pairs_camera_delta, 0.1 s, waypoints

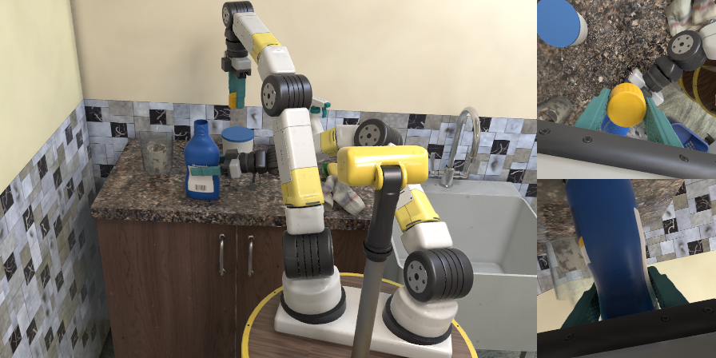R -226 -40 1757, -98 7 16, -11 48 -87, 62. L -98 -242 1698, -4 87 50, 40 47 -78, 49. Camera 947, 4 -87 -49

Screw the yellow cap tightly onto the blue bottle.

R: position x=+0 y=+0 z=+0 rotation rx=+0.1 ry=-0.1 rz=+0.3 grip=-10 | L: position x=-23 y=-4 z=-16 rotation rx=+0.6 ry=-15.2 rz=-8.7 grip=-10
